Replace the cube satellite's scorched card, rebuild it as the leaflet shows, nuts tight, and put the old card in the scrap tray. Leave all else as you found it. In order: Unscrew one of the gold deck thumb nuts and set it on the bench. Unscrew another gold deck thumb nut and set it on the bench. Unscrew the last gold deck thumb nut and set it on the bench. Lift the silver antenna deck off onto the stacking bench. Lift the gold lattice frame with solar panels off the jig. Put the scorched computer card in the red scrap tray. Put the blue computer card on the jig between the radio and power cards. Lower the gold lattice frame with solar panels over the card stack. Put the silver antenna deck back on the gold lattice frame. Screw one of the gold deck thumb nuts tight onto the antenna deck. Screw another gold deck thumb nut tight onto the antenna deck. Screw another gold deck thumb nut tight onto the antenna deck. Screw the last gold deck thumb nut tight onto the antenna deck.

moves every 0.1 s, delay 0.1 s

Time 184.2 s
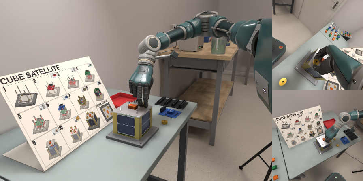C518 R510572439500600500470500405017t515531624i524563625m507563625r490540563l479539557e581503505

R501500498501480500500r500500497
R500500499501466500500t502514496i499493498m500495498r500500497l500500498e474504491
R501500498501457499500r500501497l500500498
R501500498500452500500
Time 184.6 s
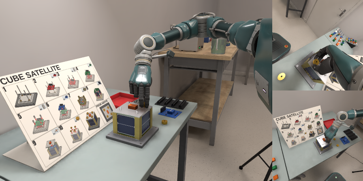C518 R509572439500600500494500400016t516531624i524564625m506562625r491540559l479540554e576504503

R501500498500451500500e460504480
R501500498501451500500r499501499l500501499
R501500498501450500500e462498475
R501500498501450500500
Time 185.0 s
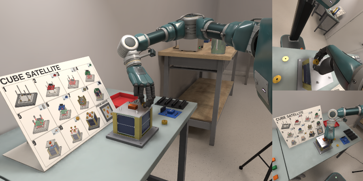C518 R509572439500600500558500418016t516531624i524563625m506562624r490541557l479540552e560505496

R501500498501450500500r500501499l500501499e470496475
R501500498501451500500
R501500498501451500500
R501500498501453500500e482496481
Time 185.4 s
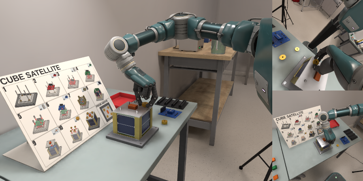C518 R509572439500600499597500474016t516531624i524563625m506562624r490542556l478542551e548504486

R501500499501457500500
R501499499t500507498i499496499m500498499
R501499499501506501500t500501500i500500501m500500501
R501499500500533501500t500499500i500501500m500501500e509501510
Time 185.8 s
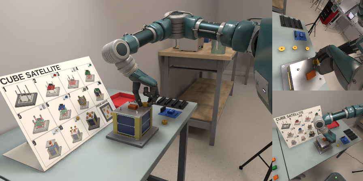C518 R509572438501600500596499528017t517531624i524564625m506562624r490542556l478542551e542503481

R501499500500550500500t500499500i500501500m500502500
R500498500500557500500t501499499i500502499m500502499
R501498500500559500500t501499500e529505527
R501498500500559500500t500499500m500501500
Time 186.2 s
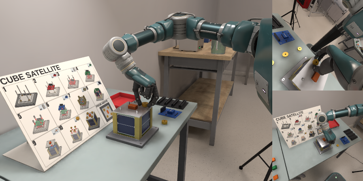C518 R509571439500600500596500471021t516528624i524565625m506564625r490542556l478542551e548505487

R501499500499560500500e540501529
R501499500499560501500r500500501l500500501
R501499500500560501500m500501500r500500503l500498502e548497526
R501500499499555500500r500499502
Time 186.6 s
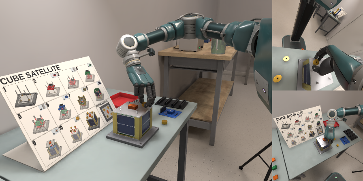C518 R510571439500600500544500410023t516527624i524566625m506565625r490542556l478542551e564505498

R500501499499547501500r500500502l500500502
R500501499499535501500t499505500i500496501m500497501r500498508l501499507e528496510
R500500498499522501500
R501501498500504500500i500495500m500501500
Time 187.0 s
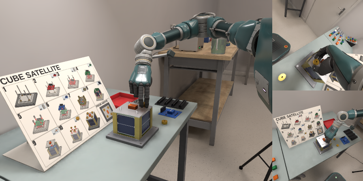C518 R510572439500600500480500402022t516528624i524566625m506565625r490541561l478540555e579504504

R501501499500484500500t500503499i499498499m500499499r500500501l500500501
R500501499501468500500t501508497i499497498m500496498r500501498l500500498
R500500499500457501500t501513496i499495498m500492498r500500497l501500497e467505487
R500499498500452500500i499493498r500500497
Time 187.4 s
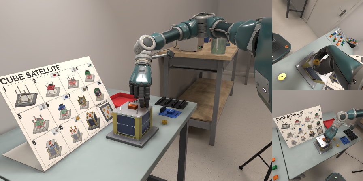C518 R510572439500600500494500400018t516531624i524564625m506565625r490540565l479539559e576505503

R500499498500450500500r500500497l501501497
R500499497501450500500m500494497r500500497e459501476
R501499497501450500500t498512496r500500497l500500498
R501499497501450500500r500500497l500500498e465497474
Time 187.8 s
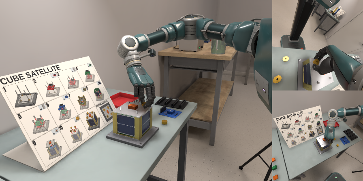C518 R510572439500600500558500418016t517531624i524563625m506563625r490540561l479540555e560506496

R501499498501450500500
R501499498501450500500t498513496m500495498r500501497l500501498e473497476
R501499497501450500500
R501499497501453500500e481494480
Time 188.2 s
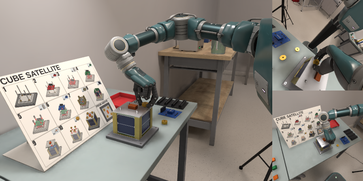C518 R509572439500600500596500474016t517531624i524562625m506563625r490540558l479540553e548505487

R501499497501457500500r499501499l500501499
Rt499507498i500497499m500497499r500501500
R501498498500505500500t500499500i499500500m500499500r500500501l500500501
R501498499500532500500i500501500m500501500r500499501l500499501e509502510
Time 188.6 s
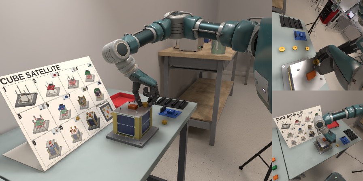C518 R509572439500600500596500528017t517531624i524563625m506563625r490542557l478541552e543503481

R501498499500549500500t499498500i500501500m500502500
R500498499500557500500t500499500i500501500e522503522
R501498500500559500500m500501500
R501498501500559500500e536501529
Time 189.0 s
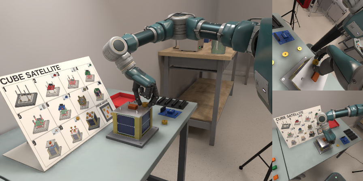C518 R509571438500600500596500470022t516528624i524565625m506565625r490541558l478540553e548504487

R501499500499559500500
R501499500499559501500e546500529
R501499500499559501500
R501500500500554501500e545495521
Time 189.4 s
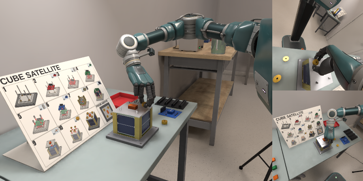C518 R509571439501600500543500410022t517528624i524565625m506565625r490541558l478540553e564505498

R501501499499547500500i500501500r500500502l501500501
R501501498499535500500t498504500i500499500m500501500r500500508l501499507
R501501499499522501500i500499500
R501501499500511501500t499501500r500500505
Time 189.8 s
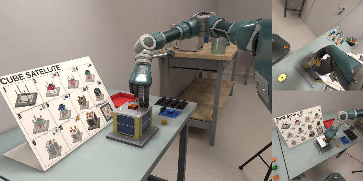C518 R510571439501600500479500402022t516529624i524565625m506566625r490540561l479540555e579503504

Rt500504499i500498500m500498500r500500501l500500501
Rt501508498i499496499m500496499r500500497l500500498
Rt501507498
Rt501508498i499496499m500497499r500500497l501500497
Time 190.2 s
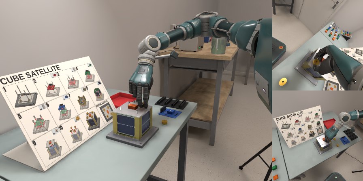C518 R510572439500600500469500405019t515530624i524564626m506565625r490540565l479539559e581503505

R501500498500498500500t501509497i499495498m500496499r500500497
R500500498500486500500l501501498
R500499498501473500500t501510497r500500497l500500498e479503493
R500499498501461500500i500494499l500500498
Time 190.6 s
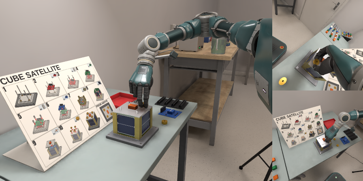C518 R510572439500600500476500403017t515531624i523564625m506563624r490540561l479540556e580504505

R501499498501454500500r500501497l500500498e464503485
R501499498500451500500t501511497i499493498l500501498
R501499498500451500500t501513497i499493498m500496499l500501498e460501478
R501500498500451500500r499501498
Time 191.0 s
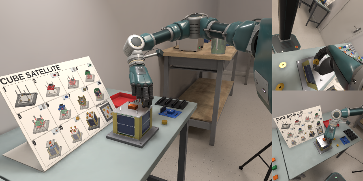C518 R509572439500600500535500406017t515531624i524564625m506563624r490541558l479540553e566505499

R501499498501450500500l500501499e464499475
R501499498501450500500r500501499
R501500498501450500500e471496475
R502500498501451500500
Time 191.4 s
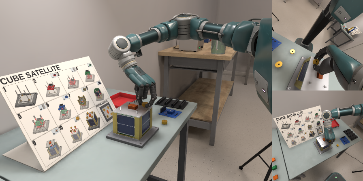C518 R509572439500600499587500450017t515531624i524563625m507562625r490542556l478541551e552505490

R501499498502451500500e479493478
R501499498501455500500
R501499498501464501500t500510497i499495499
R501499499501491501500t500503499i500498499m500499499
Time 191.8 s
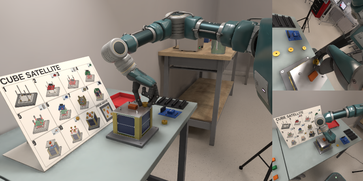C518 R509572438501600499599499514017t516531624i524564625m507562625r490542556l478542551e543503482

R501499500501520501500t500499500i500500499m500501500e504502505
R501499500500543500500t500498500i500501500
R501498500500553500500t500498500i500502500m500502500e519504520
R501498501500558500500i500502500m500502500
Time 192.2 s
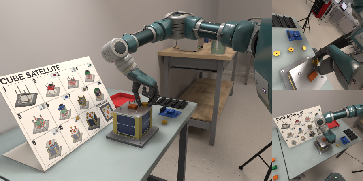C518 R509571438500600500600500500020t515529624i524565625m507563625r490542556l478542551e545504483

R500498501500560500500t501499500m500502500e533501528
R501499500500560500500r500499502l500499501
R501499500500560500500t500499500m500501500e543500529
R501500499499559501500r500500503l500499501
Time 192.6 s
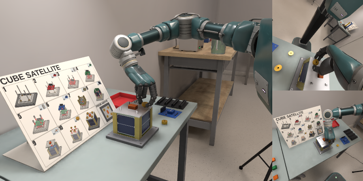C518 R509571439501600501569500428024t516527624i524567625m507565625r490542557l478541551e557505494

R501500500499558501500r500499503l501499505e547499524
R501501499499551501500
R500500499499542501500t500503500i499498500m500498500r500499507l501499506e534496513
R501501498499529501500t500505500i499496500m500496500
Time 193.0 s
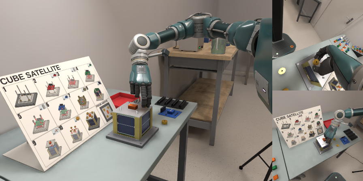C518 R510571439501600500498500400024t515527624i524567625m507566625r491540560l479540556e575504503

R501501499500515500500
R501501499500494500500t499500500i500496500m500501500
R500501499501475500500t500504499i500499500m499499500e482503494
R500501499500461500500t501509497i499497499m499495498r500500498l500500498
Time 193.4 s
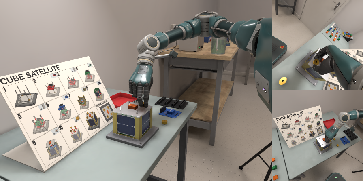C518 R510572439500600500476500403020t515530625i524564625m507565625r490540566l479539560e579504505

R500499498500454501500t501513496i499496498m500493497r500500497l500500497e464504485
R500499498500451500500t500513496i499494498m500493497
R500499497501450500500m500494498r500500497l501500497e460500478
R501499497501450500500r500500497
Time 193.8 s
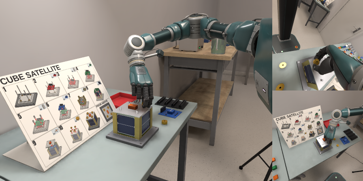C518 R510572439500600500534500406017t517532624i523564625m506563625r491540564l479539557e566505499

R501498497500450500500t499512496l501501498e464499475
R501499497500450500500t498513496r499500497l500500498
R501499497501450500500e471496475
R501499497501450500500r500501497l500500498
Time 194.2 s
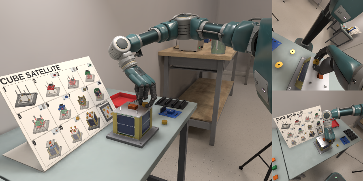C518 R509572439500600499586500449017t517531624i523563625m506563625r490540560l479540554e552505490

R501498497501450500500e479494478
R501499497501454500500
R501498498501464500500t498510497i500496499m500496498l500501499
R501498498501491500500t499503499i500499499m500499499l500501500
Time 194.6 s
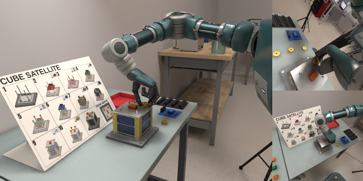C518 R509572439500600500599500514017t517531624i523563625m506563625r491541558l479540552e544503482

R501498498500519500500t500499500i500501500m500501500r500500501l500500501e505501506
R501498499500542500500t500499500m500501500l500499501
R501498500500553500500t500498500i499501500m500502500e519503520
R501498500500558500500
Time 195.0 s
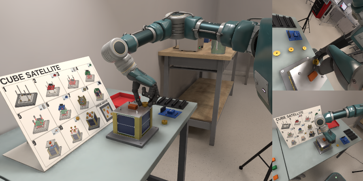C518 R509571438500600500600500500020t516530624i524565625m506564625r491541558l479540553e545504483

R501498500500559500500i500501500m500501500e534502529
R501499500500559500500i501500500
R501499500500559501500e543500529
R501499500499559501500r500500501l500500501
